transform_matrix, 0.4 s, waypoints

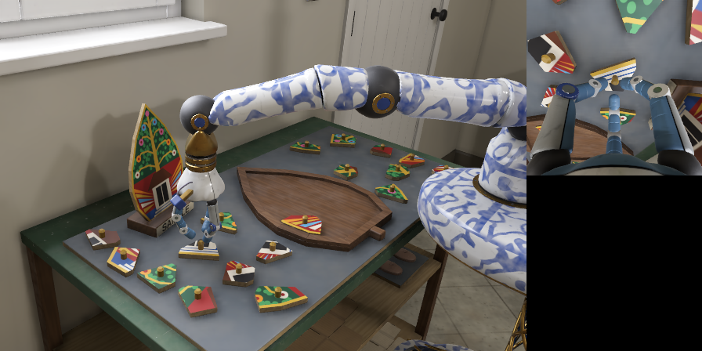R 502 483 66, -1 -1 -100, 98 -18 -1, 23, tips 0 -20 147, 17 9 146, -17 9 147. Base. Camera -149 1094 653, 56 -69 -45, -75 -65 6
matrix: 0.177 0.984 -0.007 0.502 0.984 -0.178 -0.007 0.483 -0.008 -0.006 -1.000 0.066; gripper: 0.023; thumb: 0.000 -0.020 0.147; index: 0.017 0.009 0.146; middle: -0.017 0.009 0.147
base: 0.000 0.000 0.000

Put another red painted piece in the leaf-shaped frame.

matrix: 0.178 0.984 -0.006 0.502 0.984 -0.178 -0.005 0.483 -0.006 -0.005 -1.000 0.049; thumb: 0.000 -0.018 0.147; index: 0.016 0.009 0.146; middle: -0.016 0.009 0.147
